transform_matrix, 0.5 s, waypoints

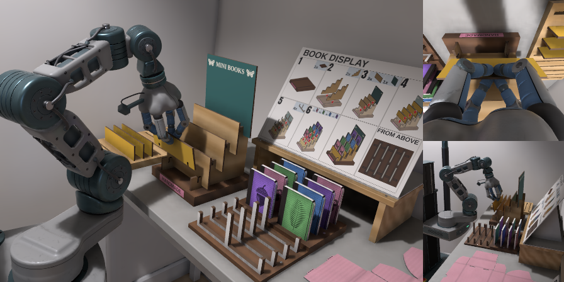R 394 128 146, 34 8 -94, 55 79 27, 5, tips 0 -13 155, 13 0 156, 0 12 156, -12 0 156. Base. Camera 2 -690 492, 50 79 -36, 86 -51 8
matrix: -0.759 0.554 0.342 0.394 0.612 0.787 0.083 0.128 -0.223 0.272 -0.936 0.146; gripper: 0.005; thumb: 0.000 -0.013 0.155; index: 0.013 0.000 0.156; middle: 0.000 0.012 0.156; ring: -0.012 0.000 0.156
base: 0.000 0.000 0.000

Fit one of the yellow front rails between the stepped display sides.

matrix: -0.752 0.555 0.357 0.410 0.608 0.792 0.049 0.102 -0.256 0.254 -0.933 0.131; gripper: 0.000; thumb: 0.000 0.007 0.143; index: -0.019 0.000 0.132; middle: 0.001 -0.020 0.132; ring: 0.019 -0.001 0.132
